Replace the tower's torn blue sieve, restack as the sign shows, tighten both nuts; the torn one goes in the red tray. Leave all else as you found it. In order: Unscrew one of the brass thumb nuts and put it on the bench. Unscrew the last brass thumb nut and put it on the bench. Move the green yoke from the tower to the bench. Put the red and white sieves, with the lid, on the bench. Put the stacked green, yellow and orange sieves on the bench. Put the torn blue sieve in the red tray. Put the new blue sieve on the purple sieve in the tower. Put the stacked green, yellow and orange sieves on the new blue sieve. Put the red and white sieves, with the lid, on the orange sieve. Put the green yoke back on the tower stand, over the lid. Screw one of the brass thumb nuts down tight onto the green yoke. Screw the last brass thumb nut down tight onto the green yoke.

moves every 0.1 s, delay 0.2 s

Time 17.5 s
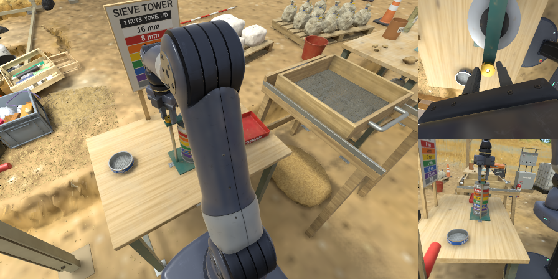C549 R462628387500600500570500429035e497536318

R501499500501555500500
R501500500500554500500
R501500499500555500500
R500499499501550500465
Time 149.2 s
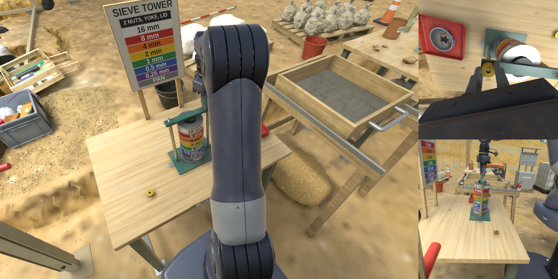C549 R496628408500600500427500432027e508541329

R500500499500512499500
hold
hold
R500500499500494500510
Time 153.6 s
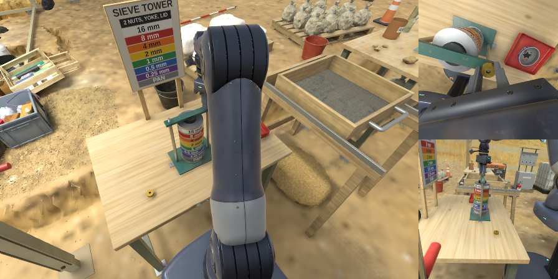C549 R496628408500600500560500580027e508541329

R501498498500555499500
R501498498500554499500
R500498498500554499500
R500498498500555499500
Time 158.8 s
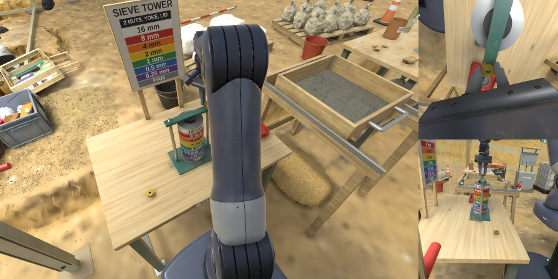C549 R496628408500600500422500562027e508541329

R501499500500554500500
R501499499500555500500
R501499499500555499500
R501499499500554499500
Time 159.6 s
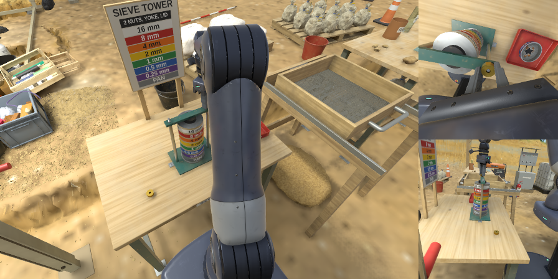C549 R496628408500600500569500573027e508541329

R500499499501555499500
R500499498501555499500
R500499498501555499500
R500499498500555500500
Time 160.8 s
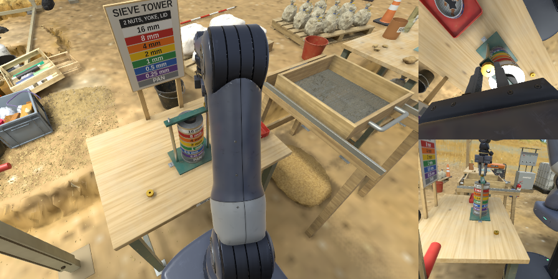C549 R496628408500600500491500400027e508541329

R499498499500555499500
R499498499500555499500
R499498500501550500500
R500498500501532500500
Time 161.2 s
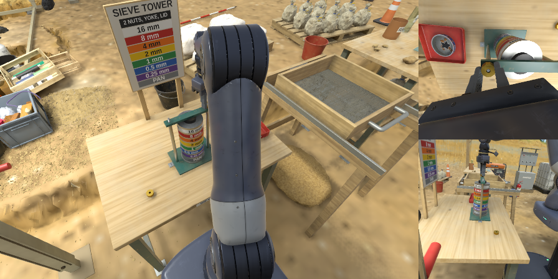C549 R496628408500600499420500440027e508541329

hold
R500498500501502500500
hold
hold
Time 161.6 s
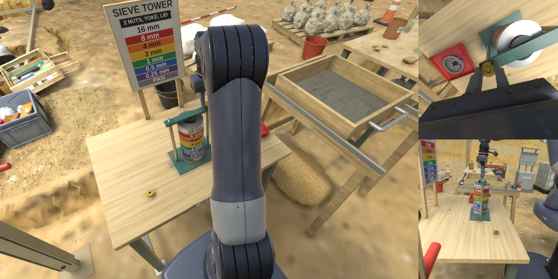C549 R496628408500600499406500465027e509541329

R500498500501494500510
R500498500501485500508
R500499499500469500500
R500500499500454500500
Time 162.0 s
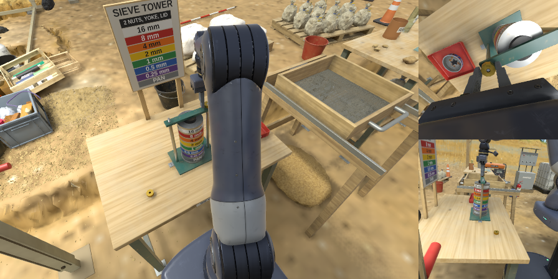C549 R496628408500600500411500455035e509541329

R500500499500447500500
R501500499500446500500
R501500499500445500500
R501499499500446500500
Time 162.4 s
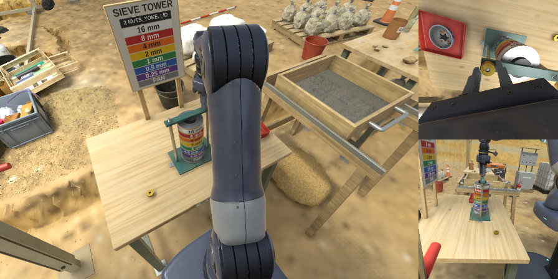C549 R496628408500600500466500406035e508541329

R500499499499445500500
R500499499499446500500
R500500499500445501500
R501500499500445501500
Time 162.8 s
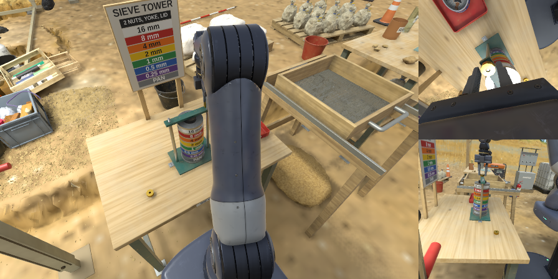C549 R496628408501600500545499411035e508541329

R501499500500445500500
R500499500500444500500
R500499499499445500500
R501500499499446500500
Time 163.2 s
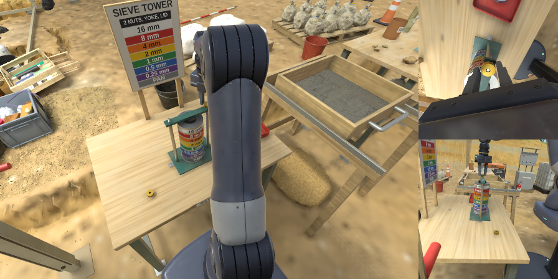C549 R496628408500600500597500474035e508541329

R500500499500445501500
R500499499500446501500
R501499499500446500500
R501500500500445500500
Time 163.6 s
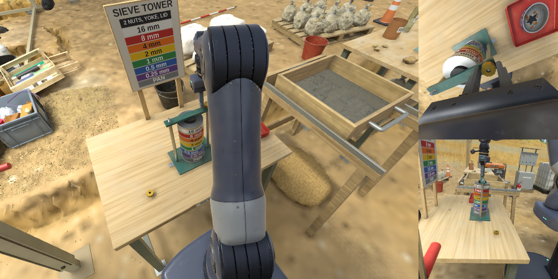C549 R496628408500600500585500553035e508541329

R500499499500446500500
R500499499500446500500
R500499499500445500500
R501500500500446500500
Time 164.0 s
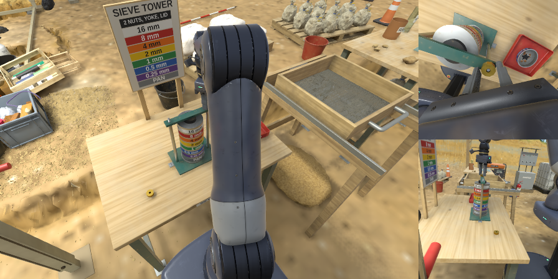C549 R496628408500600500517500599035e508541329

R501500499500445500500
R500499499499445500500
R500499499499446500500
R500500500500450501465
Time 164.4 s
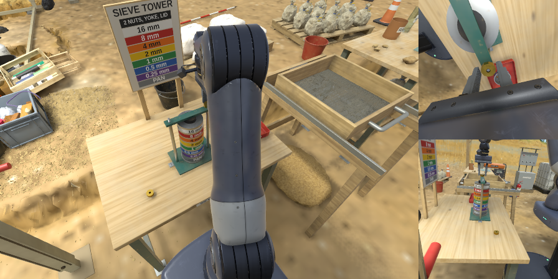C549 R496628408501600500440500580035e508541329

hold
R501499499500502500500
R500499499500529500500
R500499499500547500500
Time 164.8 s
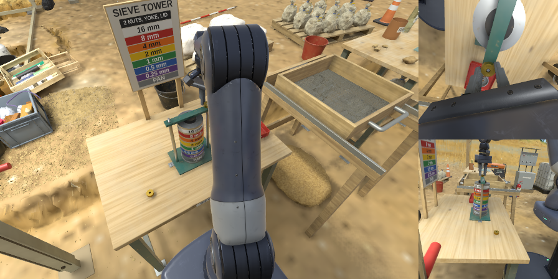C549 R496628408500600500413500550027e508541329

R500499499500554499500
R500499499500554499500
R500499499500556499500
R500499499500556499500
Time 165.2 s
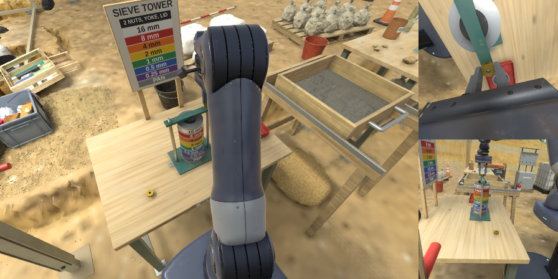C549 R496628408500600500471500596027e508541329

R500499499500555499500
R500499499500555500500
R500499499500554500500
R500499499500554499500
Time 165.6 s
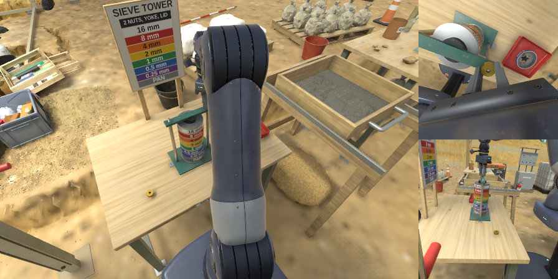C549 R496628408500600500552500585027e508541329

R500498499500555499500
R500498499501555499500
R500498499501554499500
R500498499501555499500
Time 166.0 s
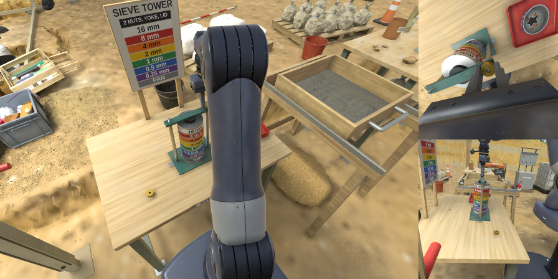C549 R496628408500600500598500520027e508541329

R500498499501555499500
R500498499501555499500
R500498499500554500500
R500498499500554500500
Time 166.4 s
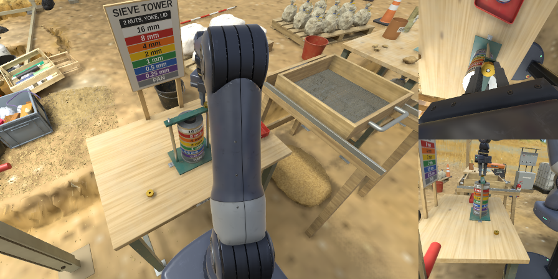C549 R496628408500600500580500440027e508541329

R500498499500556500500
R500498499500555499500
R500498499500554499500
R500498499500555499500
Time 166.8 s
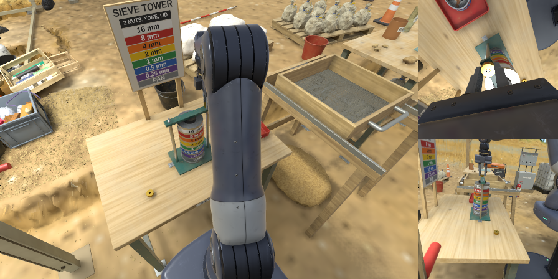C549 R496628408500600500511500401027e508541329

R500498499500554500500
R500498499501554499500
R500498499501555499500
R500498499501551500500
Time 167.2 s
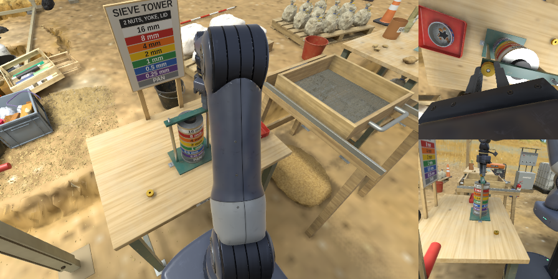C549 R496628408500600500434500425027e508541329

R500498499500531500500
R500498499500512500500
hold
hold
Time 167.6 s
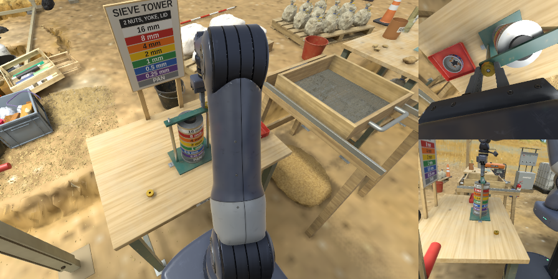C549 R496628408500600500406500465027e508541329

R500498499500494500510
R500498499500486500508
R500498499500471500500
R500500499500457500500
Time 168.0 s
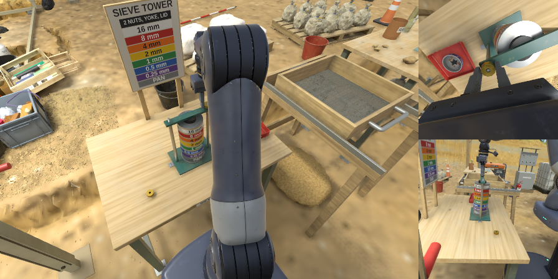C549 R496628408500600500410500456035e508541329

R501500499500450500500
R501500499500450500500
R501499500500450500500
R500499500500450501500
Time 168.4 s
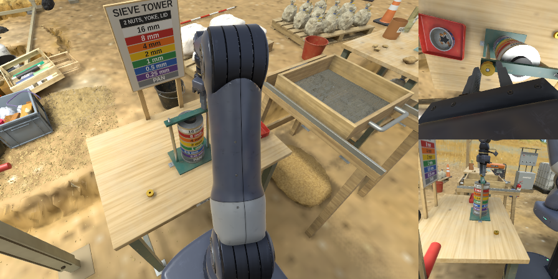C549 R496628408500600500460500408035e508541329

R500500499499450501500
R501500499500451500500
R501499499500449500500
R500499499500449500500
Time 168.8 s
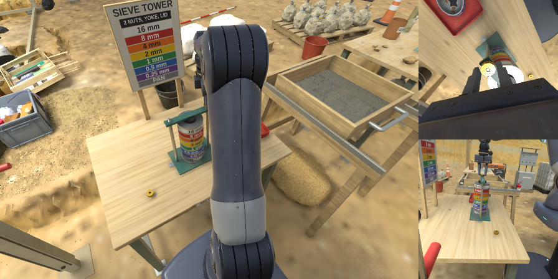C549 R496628408500600500533500406035e508541329

R500500499500449500500
R500500499499449500500
R501499499499450500500
R501499500500450501500
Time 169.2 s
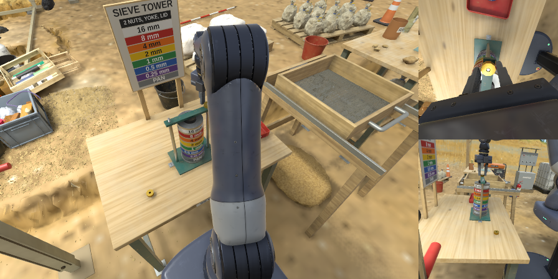C549 R496628408500600500590500456035e508541329

R500499500500450501500
R500499499500449500500
R500500499500450500500
R501499499500450500500
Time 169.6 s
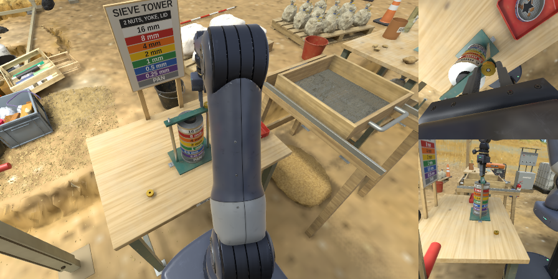C549 R496628408500600500595500530035e508541329

R501499499500450500500
R500499499500454500465
R500500499500476500500
R500500499500504500500
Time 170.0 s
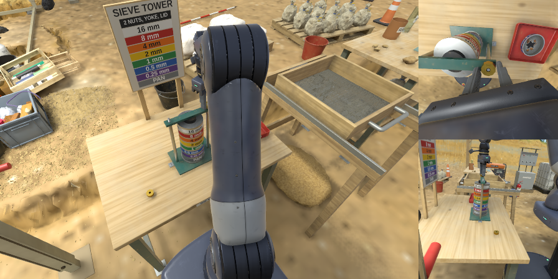C549 R496628408500600500550500587031e508541329

R500500499500527500500
R500500499500542500500
R500500499500548500500
R500500499500550500500
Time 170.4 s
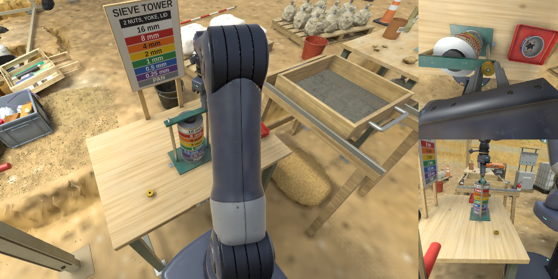C549 R496628408500600500574500567027e508541329

R500500499500549500500
R500500499500549500500
R500499499500549500500
R500499499500549500500
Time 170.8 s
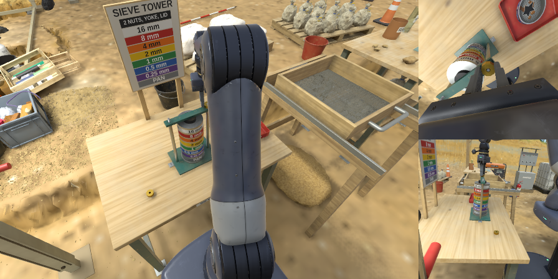C549 R496628408500600500600500499027e508541329

R500499499500549499500
R500499499500550499500
R500499499500549499500
R500499499501549499500
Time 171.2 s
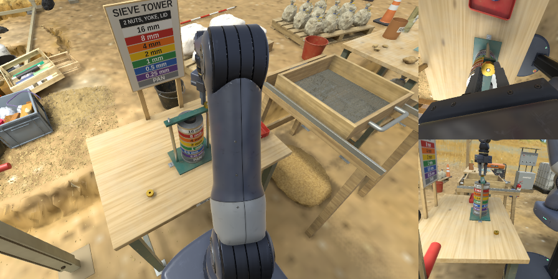C549 R496628408500600500572500431027e508541329

R500499499501548499500
R500499499500547500500
R500499499500540500500
R500499499500531500500
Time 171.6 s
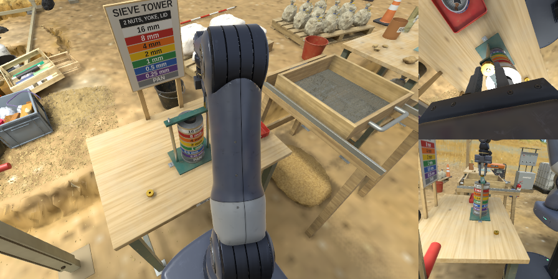C549 R496628408500600500507500400027e508541329

R500499499500524500500
R500499499500522500500
R500499499500519500500
R500499499500516500500
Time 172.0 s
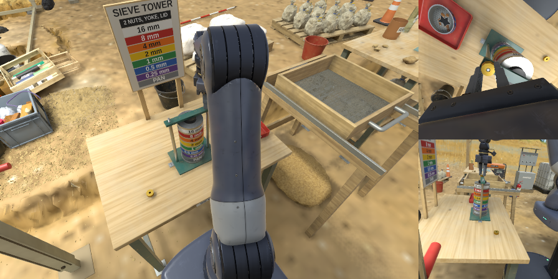C549 R496628408500600500469500405027e508541329

R500499499500514500500
R501499499500512500500
R501499499500508500500
hold
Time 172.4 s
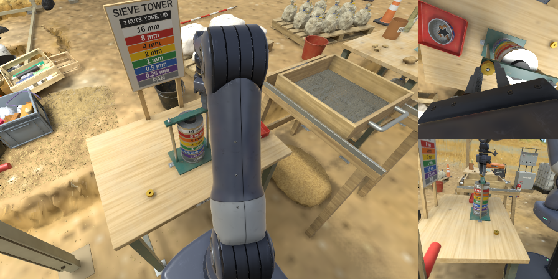C549 R496628408500600500453500412028e508541329

hold
R500499499500501500518
hold
hold
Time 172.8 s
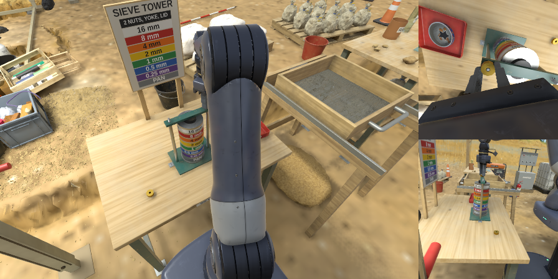C549 R496628408500600500451500413033e508541329

hold
R501500499
hold
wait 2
R497488494500493500500
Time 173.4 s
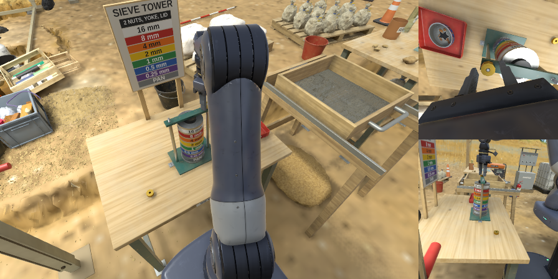C549 R496628408500600500450500413046e508541329

R493480488500484500500
R485485477500477500500
R479495466500471500500
R476499462500468500500
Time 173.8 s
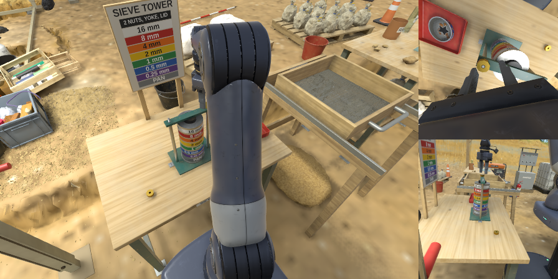C549 R493623402500600500469500405046e508538323

R476501462500468501500
R477504464499469501500
R478508465499468500504
R480514468500469500500
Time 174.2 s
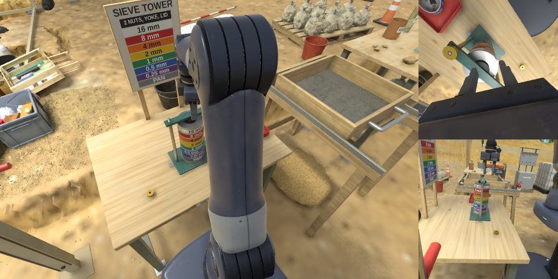C549 R482624386500600500517500402046e506532312

R481518470500469501500
R483523472499469501500
R484527474499469500500
R484531475500468500500
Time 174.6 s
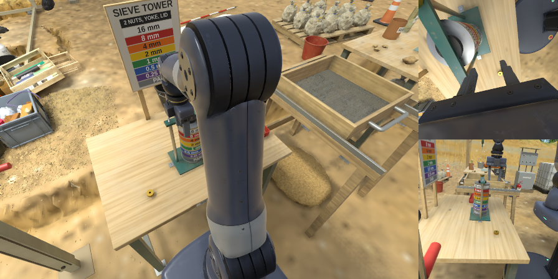C549 R474632373500600500561500421050e504531306

R484533476500468500500
R484533478500469501500
R483534479499469501500
R481534481499468500500
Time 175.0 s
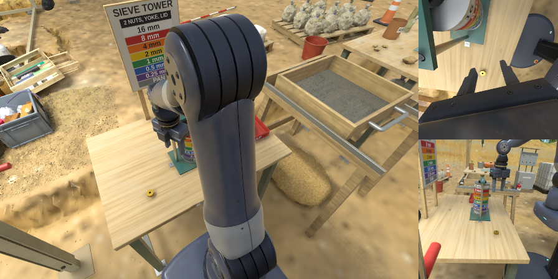C549 R467646362500600500591500458050e499532307

R480533483500468500500
R478534485500468501500
R477533487500469501500
R476533489500469500500
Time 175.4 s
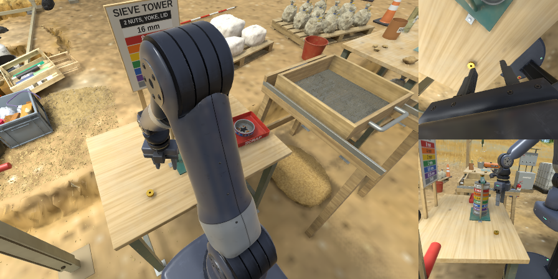C549 R457661355500600500600500506050e490536313

R475533490500469500500
R474533491500469501500
R475533491499469501500
R478528492499474501500
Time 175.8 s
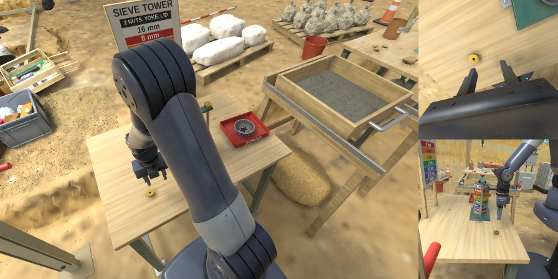C549 R446676350501600500586499551050e477545319

R484520494500481501500
R492510497500489500500
R498503499
hold
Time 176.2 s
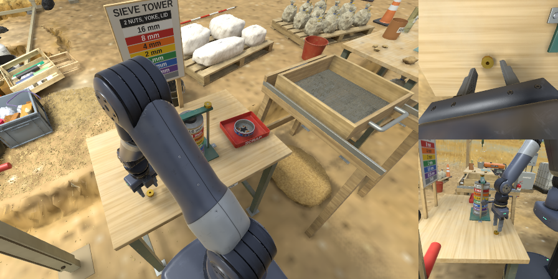C549 R439686347501600500567500575050e468552322

hold
hold
hold
R502499500
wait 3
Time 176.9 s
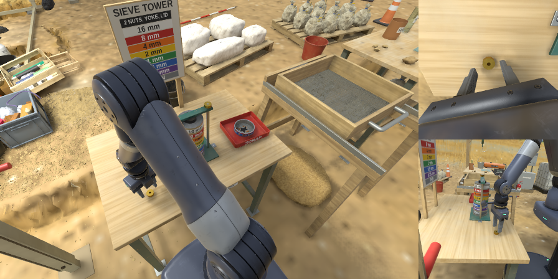C549 R439686347501600500567500575050e468552322

R501509501500500501490
R502519501
R502518500
R501513499
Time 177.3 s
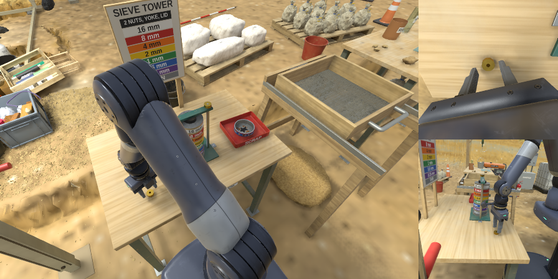C549 R439690348500600499567501575040e466555324

R500506500501500500500
hold
hold
R501499499500500500460
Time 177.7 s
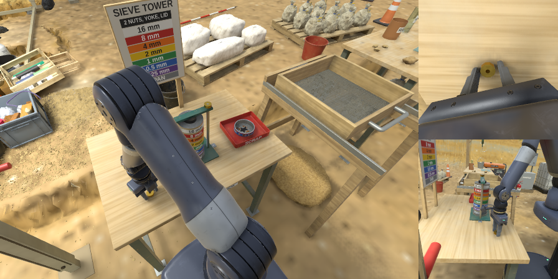C549 R439694348500600500567500575040e465557325

hold
R501499500
hold
hold
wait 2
